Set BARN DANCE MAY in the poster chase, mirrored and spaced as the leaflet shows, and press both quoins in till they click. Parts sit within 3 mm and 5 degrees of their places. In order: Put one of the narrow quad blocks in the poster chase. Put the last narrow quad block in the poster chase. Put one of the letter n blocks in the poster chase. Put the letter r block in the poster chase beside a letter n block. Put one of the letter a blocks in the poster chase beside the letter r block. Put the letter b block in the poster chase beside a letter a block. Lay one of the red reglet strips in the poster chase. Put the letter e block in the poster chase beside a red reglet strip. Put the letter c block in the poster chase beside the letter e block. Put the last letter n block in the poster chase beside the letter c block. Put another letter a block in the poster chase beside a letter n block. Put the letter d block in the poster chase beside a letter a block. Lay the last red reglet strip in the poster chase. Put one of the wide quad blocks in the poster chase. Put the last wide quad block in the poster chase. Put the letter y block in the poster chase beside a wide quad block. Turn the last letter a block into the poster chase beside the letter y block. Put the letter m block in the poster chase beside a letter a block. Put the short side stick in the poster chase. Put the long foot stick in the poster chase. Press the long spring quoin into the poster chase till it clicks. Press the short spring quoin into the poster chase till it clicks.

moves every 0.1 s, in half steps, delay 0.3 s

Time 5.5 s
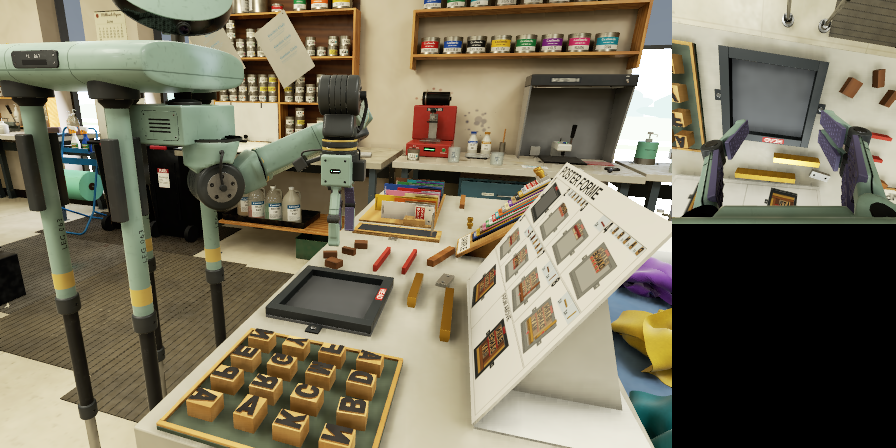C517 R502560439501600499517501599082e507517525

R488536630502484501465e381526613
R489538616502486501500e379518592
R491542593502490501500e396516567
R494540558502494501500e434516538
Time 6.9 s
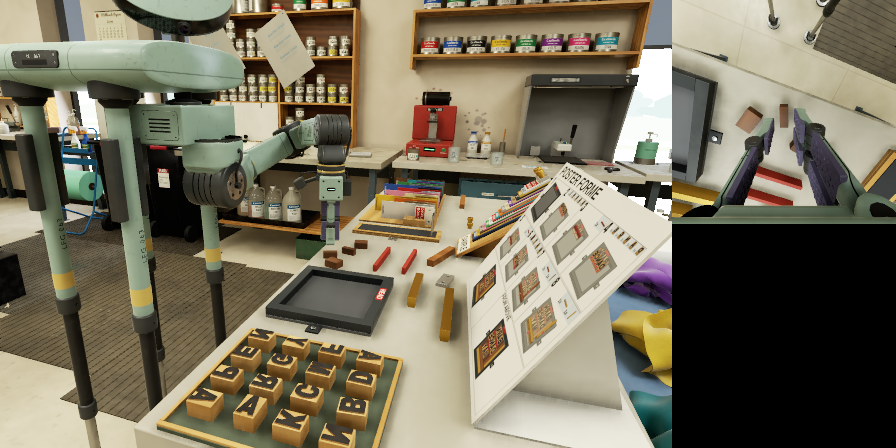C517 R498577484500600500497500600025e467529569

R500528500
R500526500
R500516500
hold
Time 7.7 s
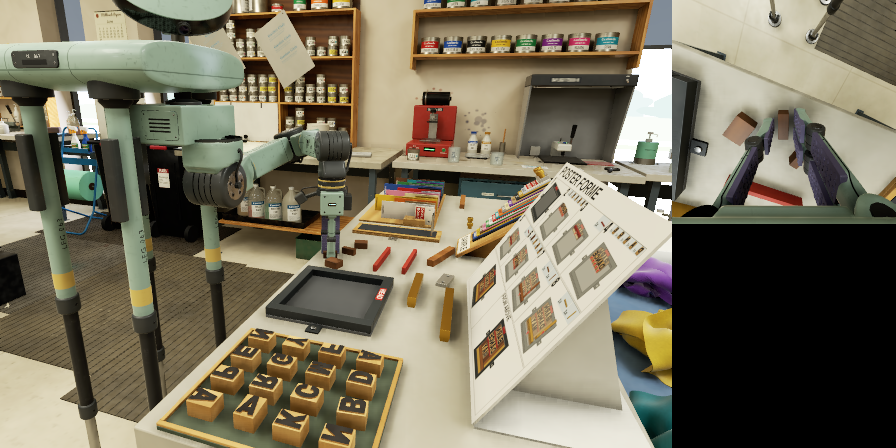C517 R498586485500600500495500600025e467534569

hold
hold
hold
hold
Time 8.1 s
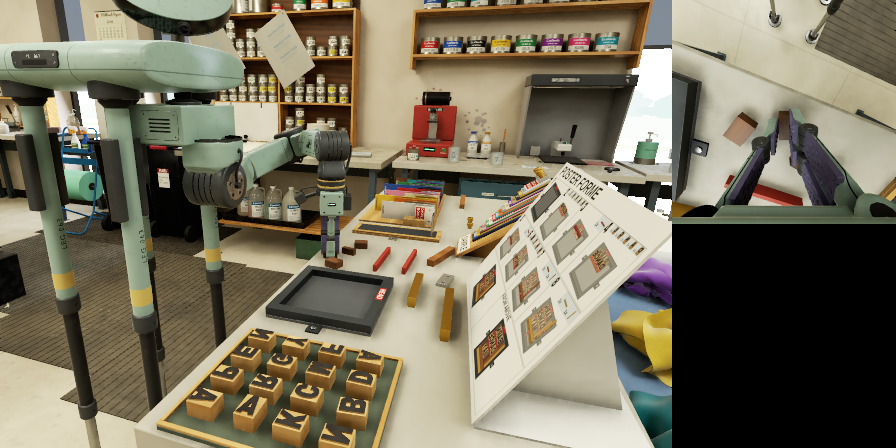C517 R498586485500600500495500600013e467534569

hold
R500482500
R501464498
R503454492
R509452482502504501500
R518460459502510501500
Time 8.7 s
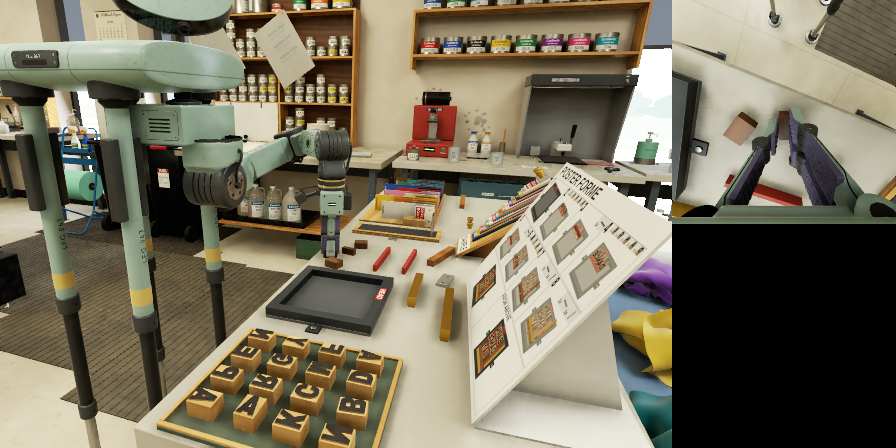C517 R498585485500600500494500600012e467533569

R529470434500516500500
R539482407500522500500
R547492390498526499500
R552498379498528499500e602474396
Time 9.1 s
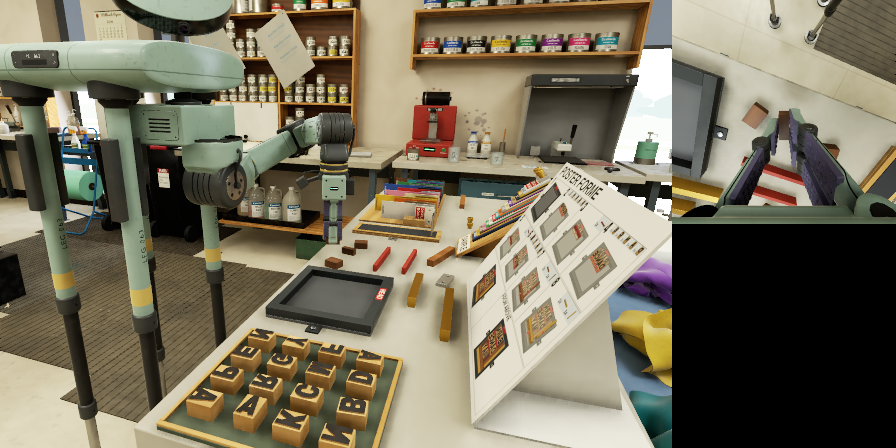C517 R500576482500600500496500600012e473527565

R553502378498528499500e593484392
R547508390498524499500
R539514407498520499500
R526520442498514499500
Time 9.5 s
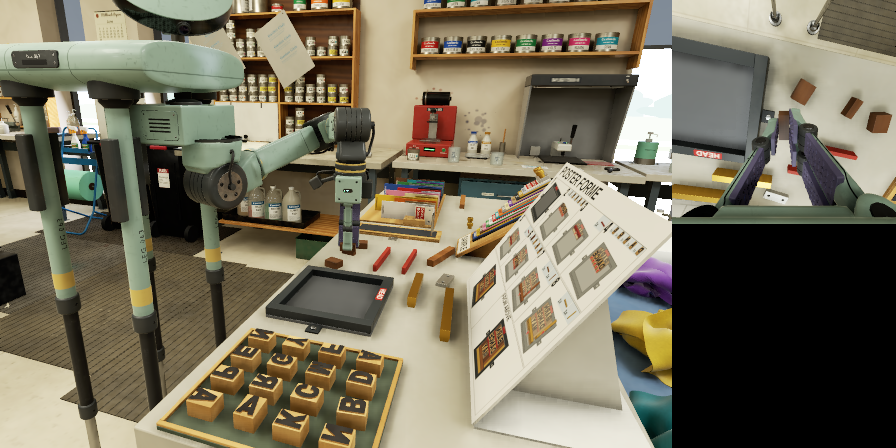C517 R509573459499600501515499599012e494522547

R515522469497508498500
R506516489
hold
R500502500500500500500
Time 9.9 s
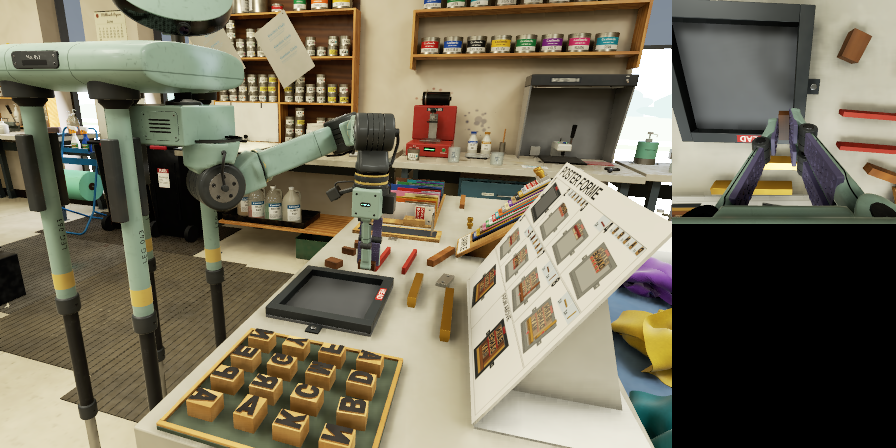C517 R517575441499600501529499596012e507522529

hold
hold
hold
R499506502
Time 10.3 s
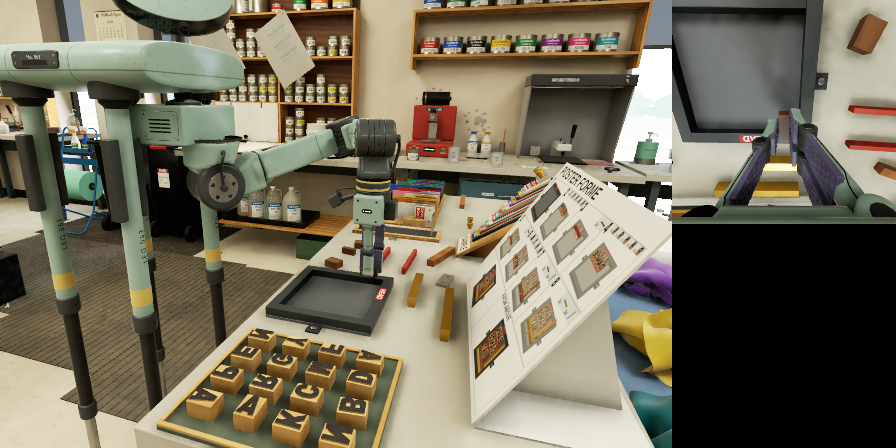C517 R518578439500600500531500595012e508523528

R499516502
R499524502
R500528500
R500524500
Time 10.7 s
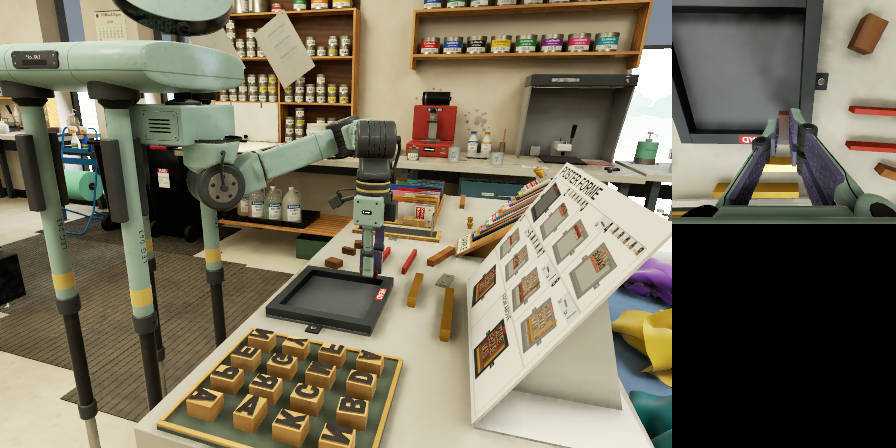C517 R518579439500600500531500595012e508523528

R500518500500500500510
R500508500500500500504
hold
hold
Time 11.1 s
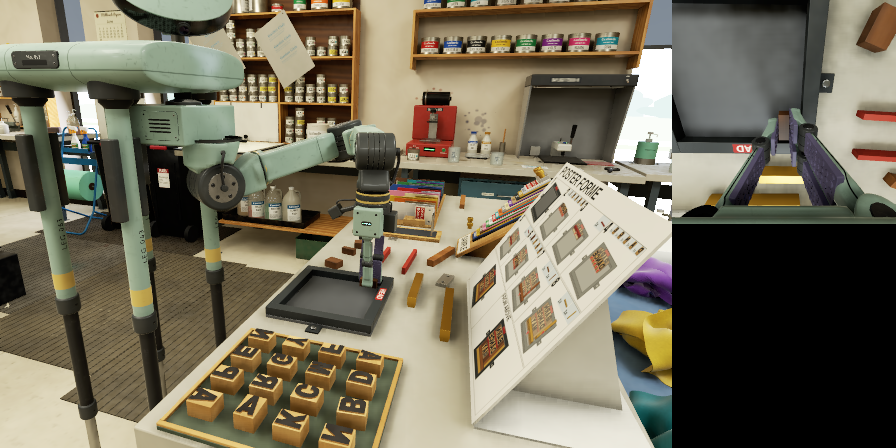C517 R518584439500600500531500595012e508526529

hold
hold
R500478500
R499458502500500500509
R497448510500502500500
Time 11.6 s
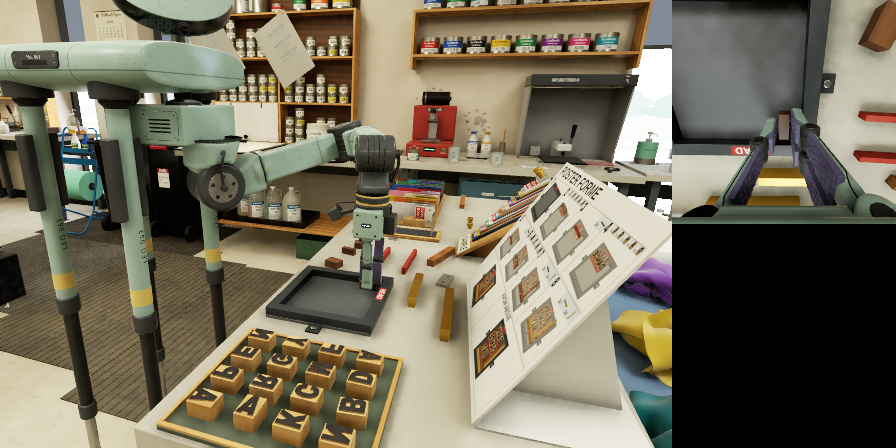C517 R518584439500600500531500595016e508526529

R495452526500504500500
R493464557500508500500
R486474589500512500500
R481486616500516500500
